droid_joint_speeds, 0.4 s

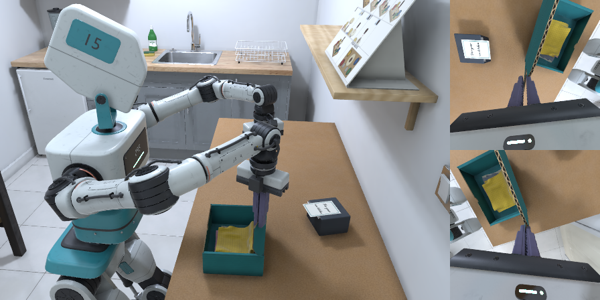R joints 116 25 -103 73 113 -95 -16, 531 -151 1035, 0 0 -100, 89 -45 0, 2. L joints 110 26 -93 74 106 -100 -13, 528 147 1035, 0 0 -100, -88 -47 0, 8. Torso joints 312. Base. Camera 520 -949 1673, -9 88 -47, 99 11 0

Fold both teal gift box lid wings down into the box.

[0.04, 0.00, -0.03, 0.09, 0.04, 0.02, 0.67, 0.93, 0.06, 0.01, -0.07, 0.09, 0.08, 0.06, 0.67, 0.94, -0.001, 0.000, 0.000, 0.000]
